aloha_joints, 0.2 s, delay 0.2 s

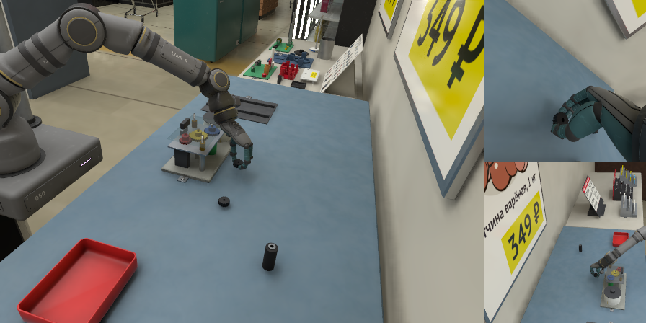R joints -36 47 -3 73 -41 50 88, 572 238 40, -1 0 -100, 87 -49 -1, 21, tips 13 22 104, 17 55 105, 3 56 105. Torso joints 532. Base. Camera 759 -486 528, -20 81 -55, 95 29 9
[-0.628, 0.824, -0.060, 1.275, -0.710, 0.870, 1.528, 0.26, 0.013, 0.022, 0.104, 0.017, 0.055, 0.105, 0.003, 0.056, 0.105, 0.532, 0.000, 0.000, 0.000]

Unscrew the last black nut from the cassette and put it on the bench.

[-0.623, 0.871, -0.053, 1.282, -0.755, 0.832, 1.590, 0.25, 0.013, 0.021, 0.104, 0.017, 0.056, 0.105, 0.003, 0.057, 0.105, 0.532, 0.000, 0.000, 0.000]
